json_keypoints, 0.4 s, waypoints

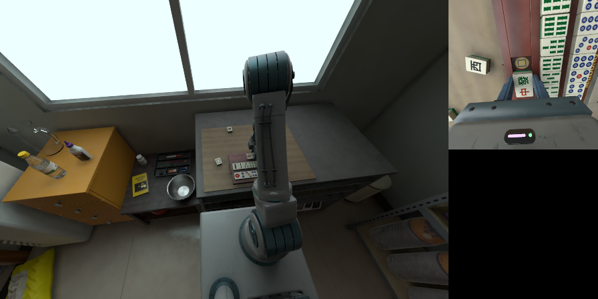R 471 -82 38, 0 1 -100, -100 -2 0, 40. Base. Camera -2 142 736, 61 -7 -79, -11 -99 0
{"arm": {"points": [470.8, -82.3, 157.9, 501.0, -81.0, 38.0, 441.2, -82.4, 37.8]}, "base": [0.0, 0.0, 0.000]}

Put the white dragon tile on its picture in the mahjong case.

{"arm": {"points": [471.0, -81.5, 160.7, 508.2, -80.1, 40.8, 434.3, -81.8, 40.6]}, "base": [-0.1, 0.0, 0.000]}
